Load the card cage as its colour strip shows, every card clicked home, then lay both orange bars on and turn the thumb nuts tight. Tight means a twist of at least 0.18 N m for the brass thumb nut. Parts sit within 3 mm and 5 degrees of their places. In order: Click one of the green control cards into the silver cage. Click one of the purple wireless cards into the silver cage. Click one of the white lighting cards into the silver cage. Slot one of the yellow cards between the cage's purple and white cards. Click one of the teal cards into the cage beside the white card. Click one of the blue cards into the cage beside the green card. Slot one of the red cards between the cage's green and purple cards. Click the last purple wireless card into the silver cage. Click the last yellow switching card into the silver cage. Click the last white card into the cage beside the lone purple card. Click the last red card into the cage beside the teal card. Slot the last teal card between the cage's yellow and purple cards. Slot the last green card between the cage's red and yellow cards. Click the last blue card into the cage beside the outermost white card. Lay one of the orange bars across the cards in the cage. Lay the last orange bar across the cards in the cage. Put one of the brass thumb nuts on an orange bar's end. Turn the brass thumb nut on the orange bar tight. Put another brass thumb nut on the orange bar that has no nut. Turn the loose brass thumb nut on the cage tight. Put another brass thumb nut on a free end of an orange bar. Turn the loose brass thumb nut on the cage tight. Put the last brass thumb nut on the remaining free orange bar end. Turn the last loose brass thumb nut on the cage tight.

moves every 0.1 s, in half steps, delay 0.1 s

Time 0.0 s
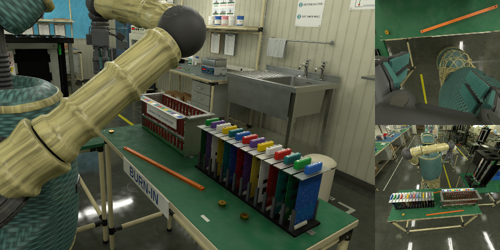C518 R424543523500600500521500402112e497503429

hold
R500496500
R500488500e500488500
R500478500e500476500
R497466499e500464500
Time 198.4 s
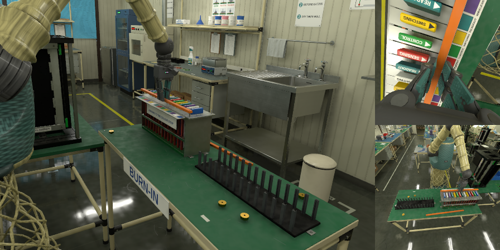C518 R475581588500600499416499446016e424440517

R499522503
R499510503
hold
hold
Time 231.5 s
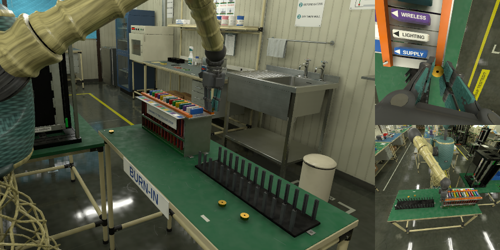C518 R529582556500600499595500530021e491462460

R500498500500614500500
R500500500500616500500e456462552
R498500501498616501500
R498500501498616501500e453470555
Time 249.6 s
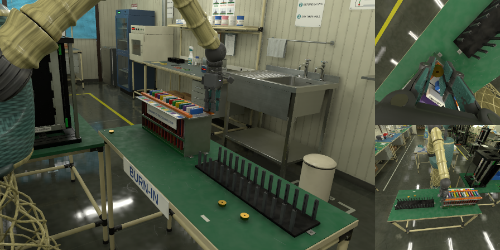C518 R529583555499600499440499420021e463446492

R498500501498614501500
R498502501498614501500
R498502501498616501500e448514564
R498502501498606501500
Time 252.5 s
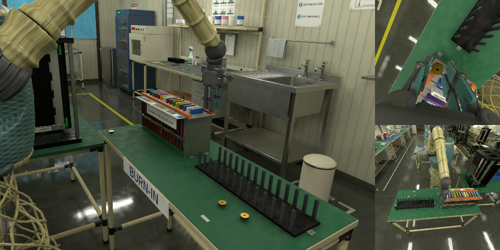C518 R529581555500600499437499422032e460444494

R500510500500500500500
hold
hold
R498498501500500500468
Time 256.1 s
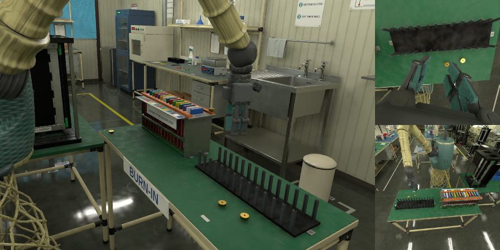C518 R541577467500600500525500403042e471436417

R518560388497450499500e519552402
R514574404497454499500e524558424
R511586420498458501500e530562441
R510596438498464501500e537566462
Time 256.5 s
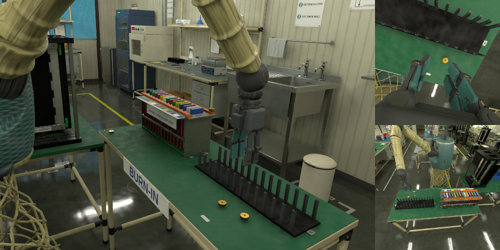C518 R544591445500600500558500419042e475447394

R508606456497468499500e543568479
R504606473497474499500e545566493
R501594487497482499500e543558505
R500572496499488498500e532542509
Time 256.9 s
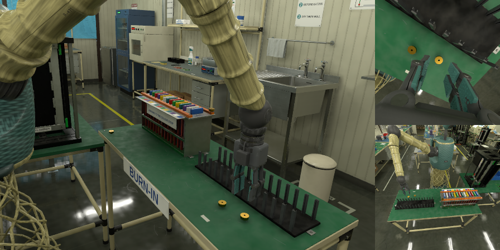C518 R546614436499600499575500434042e484462388

R500544500499492498500e521528509
R498522501e511516506
R497510503e506506504
Re503502501
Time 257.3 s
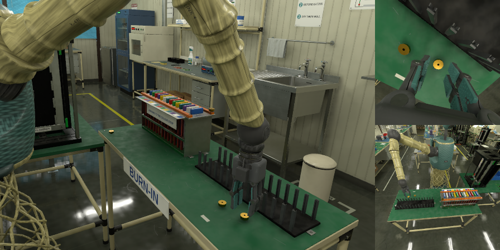C518 R546623436500600498578499438042e489470389

hold
hold
R500516500
R503532501500498500500
R503538501
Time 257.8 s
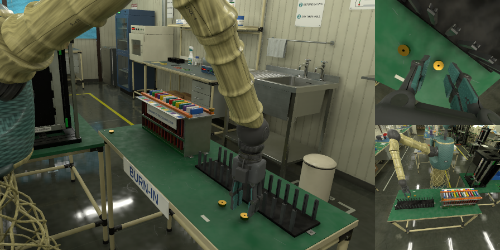C518 R546624436500600498578499438042e490471390

R504528500
R501514502502500499500
R499502503502500499460
R498498501500500500460
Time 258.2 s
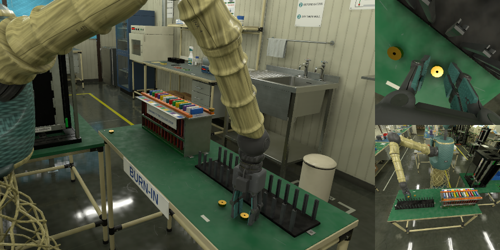C518 R547631436500600499579500438042e493475391

R498498501500500500464
hold
R498496501
R498482501500498500500
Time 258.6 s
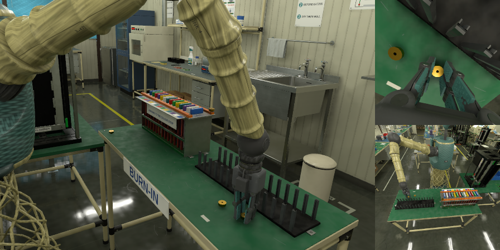C518 R547631436500600499579500438021e493475391

R498460501500494500500
R499432503498476501500
R498410505497456499500e460464460
R494388511497436499500e450462444
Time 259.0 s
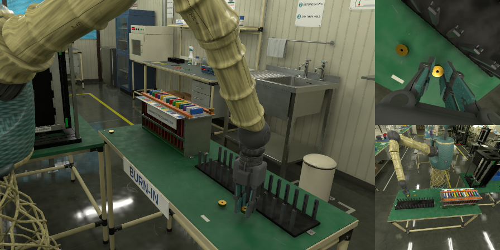C518 R547623436500600499583500445021e489471388

R490376517498424501500e447464441
R487374527498420501500e450460462
R482384537498420501500e455436507
R480394547498418501500e461434522
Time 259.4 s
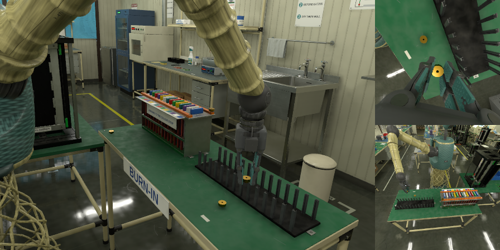C518 R545598440501600499600499494021e478462377

R475400557498416501500e470462501
R470414566498418501500e483492483
R470424570498418501500e494504485
R468438582499418503500e506508498
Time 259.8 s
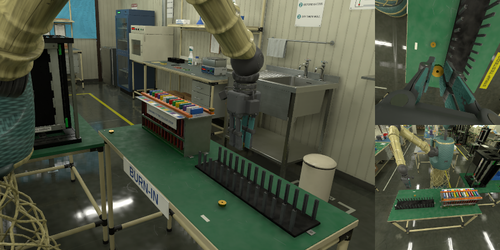C518 R541579449501600498589500546021e471453378

R464448594499418503500e514508509
R456458606500418500500e527518519
R451468614500420500500e535522529
R451480621501420502500e540516551
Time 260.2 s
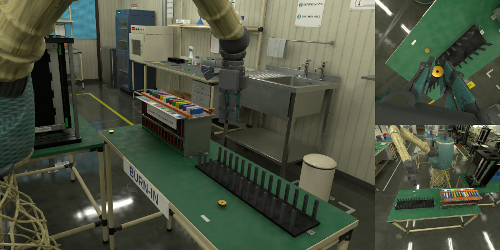C518 R533565471501600498539501592021e474454380

R450492625501422502500e539506571
R449498626501426502500e537500582
R447500626501428502500e533498590
R446502629501426502500e532502597
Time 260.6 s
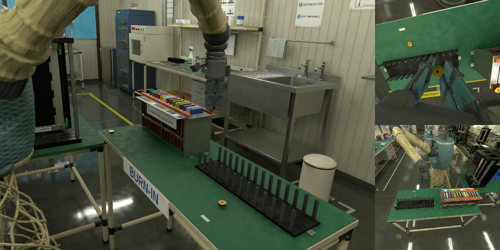C518 R524563493501600498489503599021e482455395

R449506626503428501500
R452508622503430503500
R454508613501432504500
R459510598501440502500
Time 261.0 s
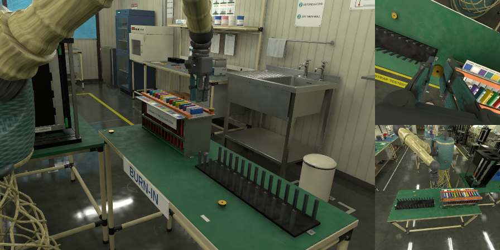C518 R512564523501600498434502575021e488456417

R468514577502452499500
R480516547502470499500
R492514523501484502500e512516519
R498510507501494502500
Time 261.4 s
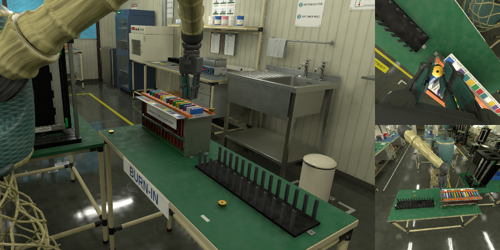C518 R505566540500600498411501547021e491458432

R499506503500498500500
hold
hold
hold
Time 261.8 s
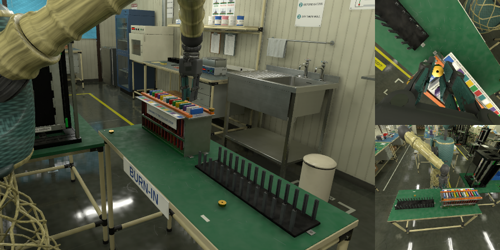C518 R504568541500600498410501544021e492459433

hold
hold
hold
R504520499
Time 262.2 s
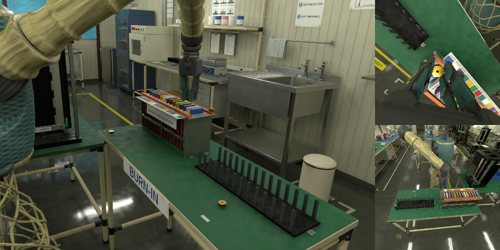C518 R505568541500600498410501544021e492459433

R507542497502500499500
R506550500
R502544499
R500530500
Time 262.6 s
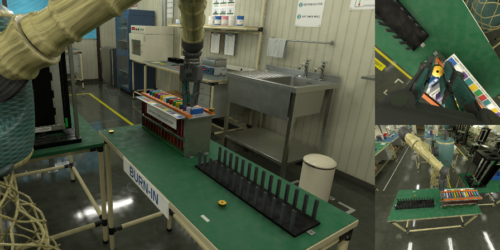C518 R506575540500600499410500544021e493462435

R498518501500500500500
R498512501
R500512500
R500510500
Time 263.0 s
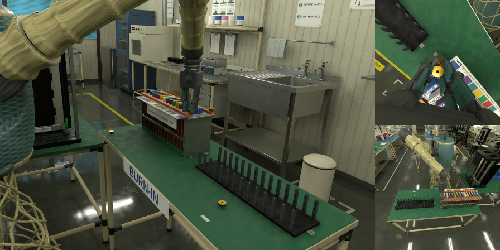C518 R506580540500600499410500544021e494463436

R498508501
hold
hold
R500502500500524500500e499498503
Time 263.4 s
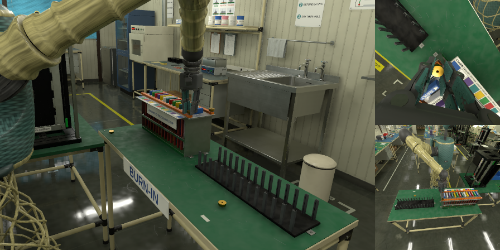C518 R506582540500600499410500544021e495464437

R500502500500552500500
R500502500500580500500
R500502500500600500500
R499504503500610500500e469458536
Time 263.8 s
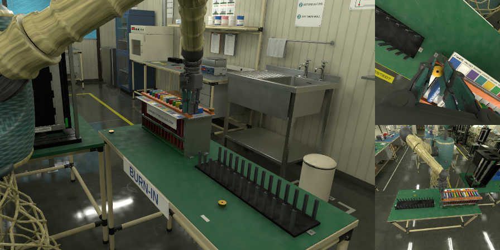C518 R506582540500600499424500565021e493461439

R499504503500614500500
R499504503500616500500
R499504503500616500500e455452550
R499504503499614498500
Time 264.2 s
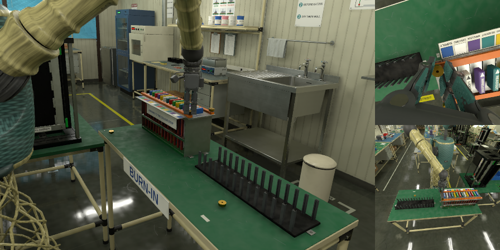C518 R506582540499600499507501600021e485451447

R499504503499616498500
R499504503500616500500e449460561
R499504503500616500500
R499504503500614500500
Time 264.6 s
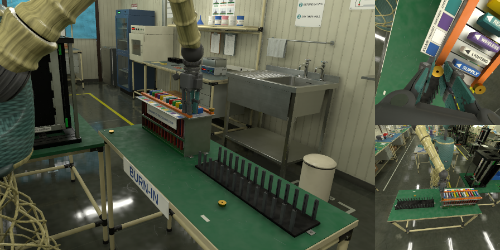C518 R506582540500600499580501560021e474441459

R499504503500614500500
R499504503500616500500
R500504504498616501500
R500504504498616501500
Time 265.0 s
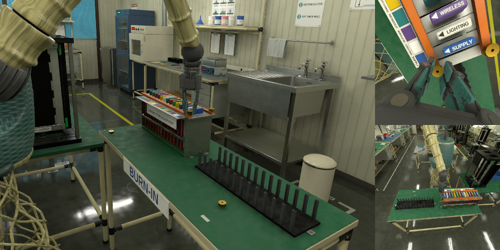C518 R506582540500600499598500479021e462434473

R500504504500616500500
R500504504499616498500
R500506504500614500500
R500506504500616500500
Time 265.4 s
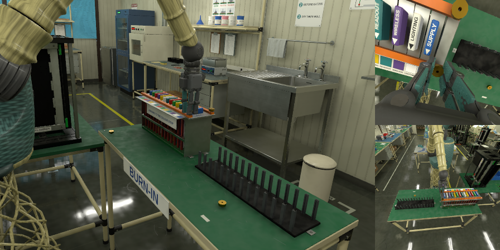C518 R506582540499600499547499412021e448432488

R500506504499614498500
R500506504499614498500
R498506505500616500500
R498506505500616500500
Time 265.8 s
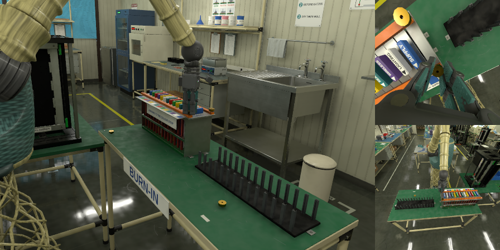C518 R506581540499600499464499407021e435433503

R498506505500614500500e448528566
R498506505499604498500e470518538
R500506504500596500500e491508514
R500506504502590499500e501502502
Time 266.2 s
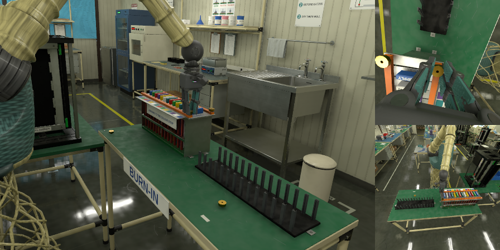C518 R506581540500600498407499464021e425438515

R500506504502588499500e506500498
R500506504502588499500e507500495
R498506505502586499500e511496489
R498506505502586499500e504500499
